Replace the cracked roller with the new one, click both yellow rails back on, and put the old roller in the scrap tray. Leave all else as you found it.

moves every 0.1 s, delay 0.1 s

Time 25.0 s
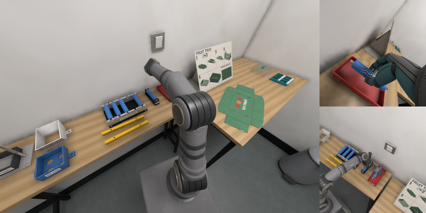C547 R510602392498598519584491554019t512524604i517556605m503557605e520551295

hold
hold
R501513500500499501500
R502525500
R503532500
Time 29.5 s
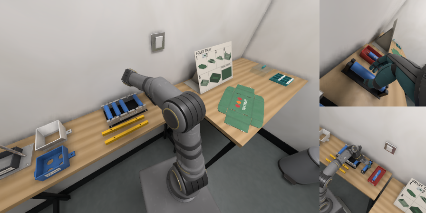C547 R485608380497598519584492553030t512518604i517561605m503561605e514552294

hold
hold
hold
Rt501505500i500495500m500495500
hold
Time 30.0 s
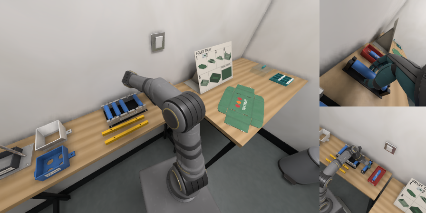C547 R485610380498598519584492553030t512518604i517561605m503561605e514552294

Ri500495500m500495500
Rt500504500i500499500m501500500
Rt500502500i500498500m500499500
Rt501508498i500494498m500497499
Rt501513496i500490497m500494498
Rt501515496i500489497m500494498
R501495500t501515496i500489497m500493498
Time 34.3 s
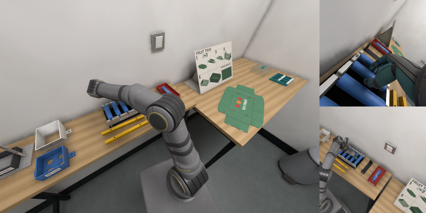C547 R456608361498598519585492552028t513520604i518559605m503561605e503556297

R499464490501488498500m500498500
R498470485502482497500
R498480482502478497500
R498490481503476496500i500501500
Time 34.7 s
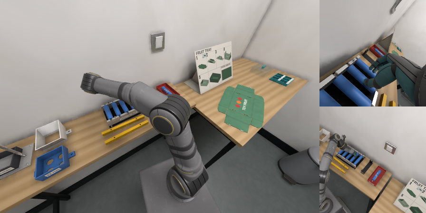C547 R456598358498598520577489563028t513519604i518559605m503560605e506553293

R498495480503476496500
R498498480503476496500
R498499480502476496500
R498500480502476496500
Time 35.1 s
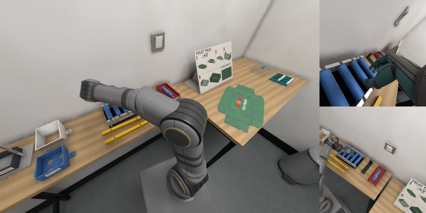C547 R455596352496597522557484580028t513519604i518560605m503560605e512549284

R498500480502476497500
R498500480502476497500
R498499480502475497500
R498499480502475496500
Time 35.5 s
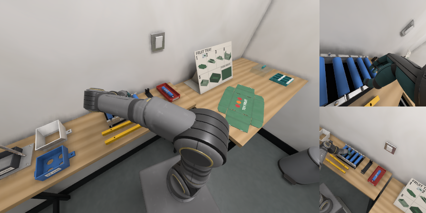C547 R454596345494597523533480592028t513519604i518560605m503560605e519547274

R498499480503475496500
R497500480502476497500
R497500480502476497500
R498500481502476497500
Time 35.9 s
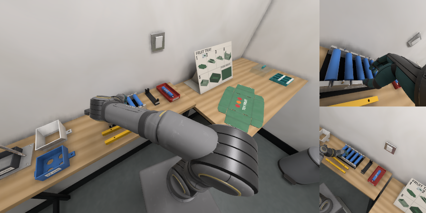C547 R453596338491597524506476597028t513519604i518560605m503560605e525547265

R498499481503476496500
R498500481503476496500
R498501481502476496500
R498506480502475497500
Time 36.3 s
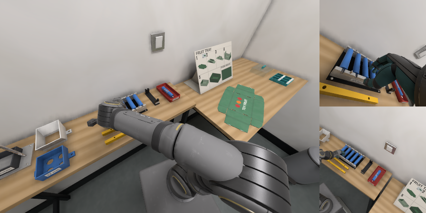C547 R452596332489596525479473594028t513519604i518560605m503560605e532548259

R498511481502476497500
R498520485502481497500
R499527489501486498500
R499523494
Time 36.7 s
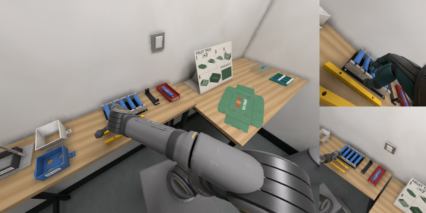C547 R451600326487596524456472585028t513519604i518560605m503560605e538550255

hold
hold
hold
hold
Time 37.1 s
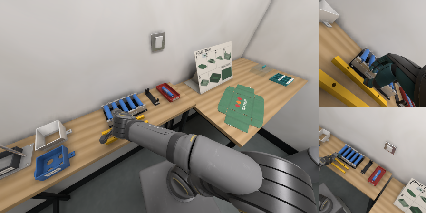C547 R450605325486596524452472583028t513519604i518560605m503560605e539550255

hold
hold
hold
R500500502
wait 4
R500512502
R499523503
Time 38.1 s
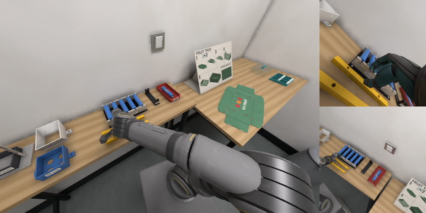C547 R450605325486596524452472583028t513519604i518560605m503560605e538550255

R500530503
R500527502
R500518501
R500510500
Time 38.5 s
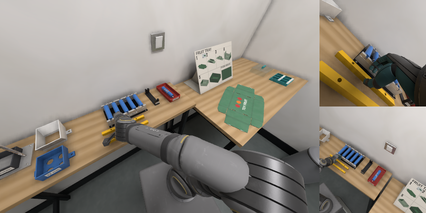C547 R450612326486596524452472583028t513519604i518560605m503560605e535549255

hold
hold
hold
Rt500502500i500497500m500497500
Rt500504500i500495500m500495500
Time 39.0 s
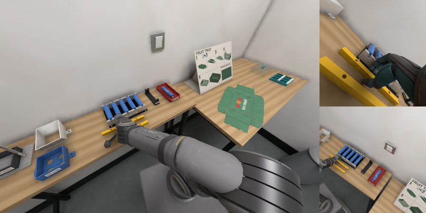C547 R450615325486596524452473583027t512520604i518560605m503560605e534549255

hold
Rt500504500i500495500m500495500
Rt500503500i500495500m500495500
Rt500503500i500495500m500495500
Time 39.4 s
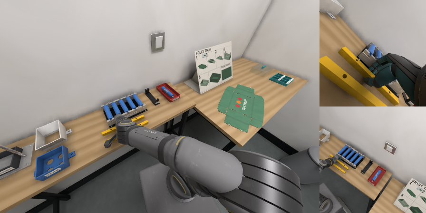C547 R450615325486596523452473583018t513524604i518555605m503554605e534549255

Rt500503500i500495500m500495500
Rt500504500i500495500m500495500
Rt500502499i499498499m500499499
Rt501508498i499495498m500498499
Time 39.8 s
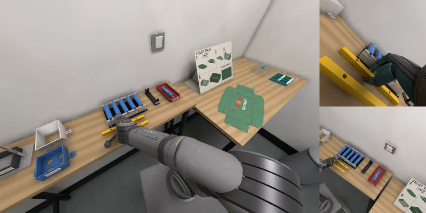C547 R450615326486596524452472583012t513525605i518550606m503550606e534549255

Rt501514495i499492496m500496497
Rt502516495i499491497m500495498
Rt502516495i499490497m500494498
hold
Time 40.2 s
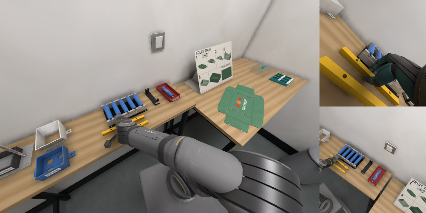C547 R450615325486596524452473583010t513527604i517549605m503549605e534549255

Rt501515495i500490496
hold
hold
R501485501
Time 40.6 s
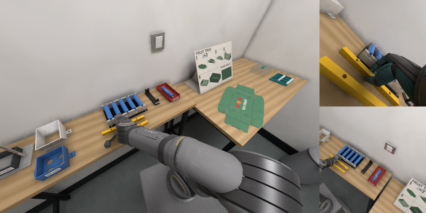C547 R450615325486596524452473583009t513527604i517549605m503549605e534549255

R500470502
R499451505
R496444512500499499500
R490454530499498499500
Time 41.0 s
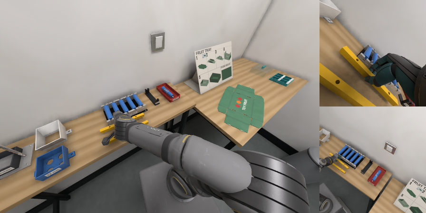C547 R450608326486596524452472583009t513527604i518549605m503549605e537549255

R483471549498497499500
R479487564498497499500
R476495570499497499500
R476499573499497499500
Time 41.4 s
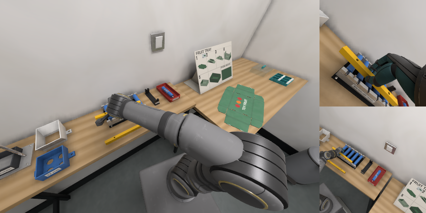C547 R445596338486597521449475582009t513527604i518548605m503549605e532547264

R476502571499497499500
R481509560
R486516545500498500500
R492516527
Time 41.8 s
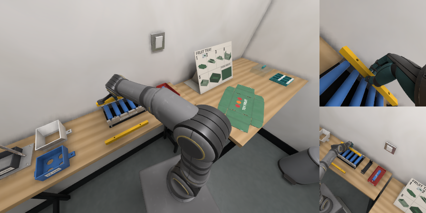C547 R438596359488597519446477581009t513527604i518548605m503549605e518547279

R496512514
hold
hold
hold
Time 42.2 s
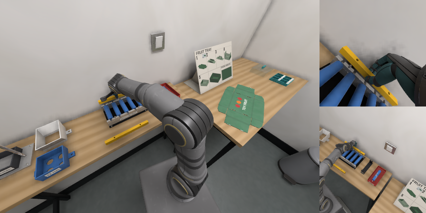C547 R436601366487597519445477581009t513527604i518548605m503549605e514549284

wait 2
R501499500
hold
R501500500500500499500
R501501500500501498500
R500502500
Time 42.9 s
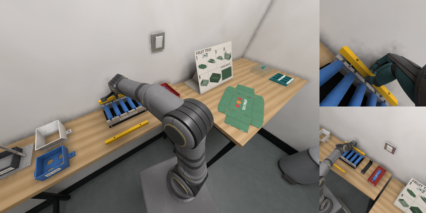C547 R436601366488597519445477581009t513527604i518548605m503549605e514549284

R500503500499501498500
R501505501
R501507501
R501509501t500516494i500491497m501495497
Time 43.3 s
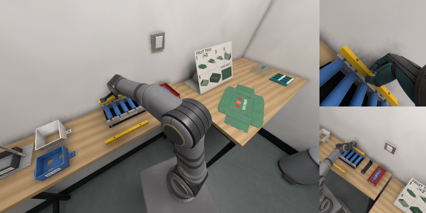C547 R436602366490598519446479581009t513527604i518548605m503549605e513549284

R501510500
R501508500
hold
hold
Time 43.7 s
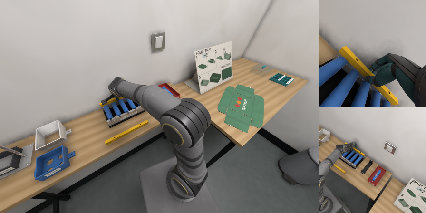C547 R436605366490598519446479581009t513527604i519549605m504550605e513549284

hold
R500503501t502525489i498483492m500490495
R500506501t505537479i497475486m500485493
R500508501t505539476i498473485m501484492
R501510501t506539475i498473484
R501513501
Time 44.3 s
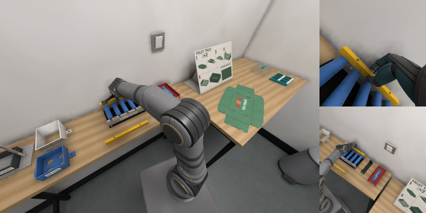C547 R435605366489598519446478581008t512528604i518548605m500549605e513549285

R501514502m505484491
R501515502i499472484m505485493
R501514502
hold
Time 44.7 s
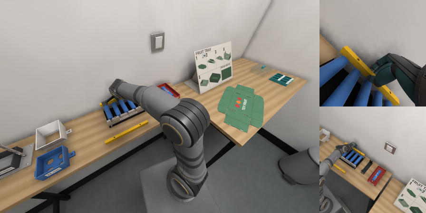C546 R435606366489597520446478581007t512530603i517549605m503550605e512549285

hold
R500505501
R500498502
R499496502
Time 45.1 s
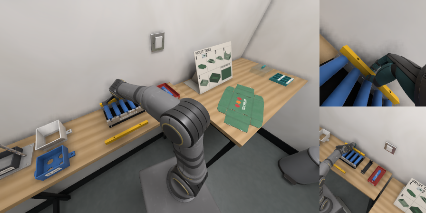C546 R435606366489597519446478581007t513530603i518549605m508550606e512549285

hold
hold
R500498501
hold
hold
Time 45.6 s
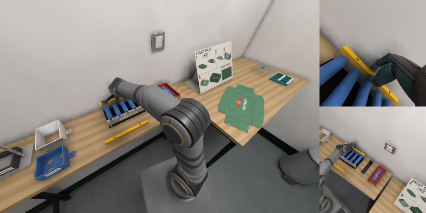C547 R436605366490598518446479581007t513529603i518549605m508549606e513549284

Rt503522491i499485494m497491496
Rt499500500i500499500m500499500
Rt500499500i500501500m501501500
Rt500499500i500501500m501502500
Rt500500499i500502499m501502499
Rt500499499i500503499m501503499
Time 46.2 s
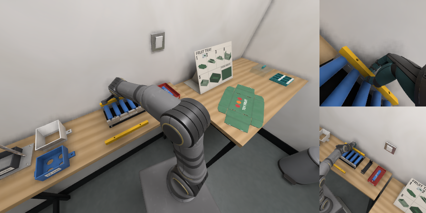C547 R436605366490598519446479581012t512526604i518551606m508551606e513549284

Rt500496500i500506500m499505500
Rt500495501m497504500
Rt500497501
Rm497501500
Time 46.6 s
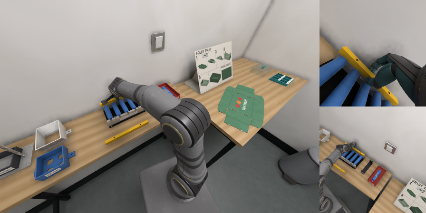C547 R436605366490598519446479581019t512524603i518554605m508555606e513549284

R501494500
R501484499
R505476491499500500500
R512474476497500499500
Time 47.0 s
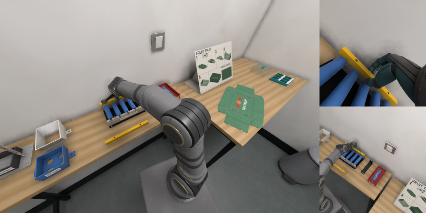C547 R436603366490598519446479581023t512521604i518557605m504557606e513549284

R520479461496500498500
R525487449494500497500
R528494443493501496500
R530498440492501496500
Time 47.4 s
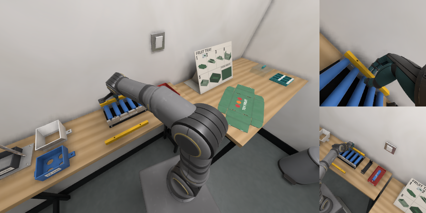C547 R441597356491598515445482582023t512521604i518557605m504557606e520547277

R530499439492501496500
R530500438492500496500
R530502439492500495500
R530507440492500495500
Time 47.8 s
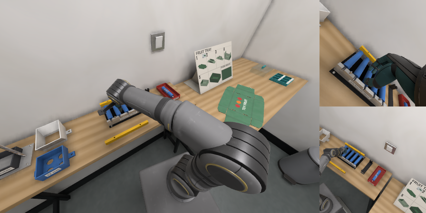C547 R450596336495600508446491583023t512521604i518557605m504557606e532547265

R525515450494501496500
R518524465495501497500
R510526481
hold
